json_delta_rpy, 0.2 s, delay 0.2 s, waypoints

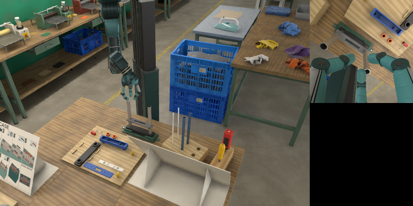R 91 315 331, 0 1 -100, 71 -71 -1, 28, tips 0 -22 152, 19 11 153, -19 11 152. Base. Camera 431 1498 1166, -31 -75 -59, -92 39 -2

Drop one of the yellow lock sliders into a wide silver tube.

{"arm": {"position": {"x": 46.2, "y": 39.4, "z": 6.1}, "rotation": {"roll": -0.3, "pitch": 0.1, "yaw": -17.4}, "thumb": {"thumb_x": 0.0, "thumb_y": 0.4, "thumb_z": -0.3}, "index": {"index_x": 0.5, "index_y": 0.2, "index_z": 0.0}, "middle": {"middle_x": -0.7, "middle_y": -0.3, "middle_z": 0.1}}, "base": {"forward": 1.1, "left": 0.0, "turn_left": 0.0}}
